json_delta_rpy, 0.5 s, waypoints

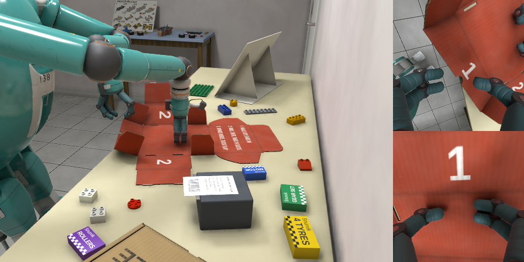R 532 0 4, -1 6 -100, 0 -100 -6, 43, tips 0 -31 129, 12 30 130, -12 30 131. L 343 22 68, 23 -3 -97, 81 -55 21, 43, tips 0 30 129, 12 -29 131, -12 -29 130. Base. Camera 505 -1075 498, 7 91 -40, 100 -7 1

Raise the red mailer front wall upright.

{"right": {"position": {"x": -1.7, "y": 0.1, "z": -16.9}, "rotation": {"roll": 1.3, "pitch": 0.9, "yaw": 0.4}, "grip": 0.38, "thumb": {"thumb_x": 0.0, "thumb_y": 0.1, "thumb_z": 0.0}, "index": {"index_x": 0.0, "index_y": 6.0, "index_z": 6.1}, "middle": {"middle_x": 0.0, "middle_y": 2.9, "middle_z": 2.9}}, "left": {"position": {"x": 19.9, "y": -54.3, "z": -54.4}, "rotation": {"roll": -7.7, "pitch": 0.0, "yaw": 33.0}, "thumb": {"thumb_x": 0.0, "thumb_y": -0.1, "thumb_z": 0.2}, "index": {"index_x": 0.0, "index_y": -0.4, "index_z": 0.0}, "middle": {"middle_x": 0.0, "middle_y": -0.4, "middle_z": -0.1}}}
